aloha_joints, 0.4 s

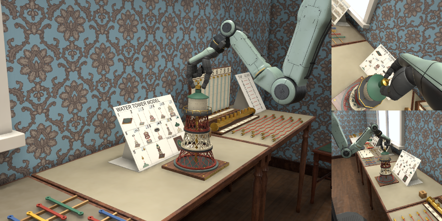R joints 11 8 127 15 -100 -18, 551 -21 1130, 0 0 -100, 97 24 0, 14, tips 19 33 148, 23 78 150, 8 54 79, -14 50 71. Torso joints 827. Base. Camera -192 1256 1348, 57 -79 -22, -81 -58 1
[0.190, 0.142, 2.218, 0.257, -1.751, -0.307, 0.12, 0.019, 0.033, 0.148, 0.023, 0.078, 0.150, 0.008, 0.054, 0.079, -0.014, 0.050, 0.071, 0.827, 0.000, 0.000, 0.000]

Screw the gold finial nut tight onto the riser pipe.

[0.190, 0.141, 2.216, 0.256, -1.750, -0.308, 0.00, 0.004, 0.043, 0.149, 0.037, 0.068, 0.149, 0.008, 0.054, 0.082, -0.014, 0.050, 0.073, 0.827, 0.000, 0.000, 0.000]
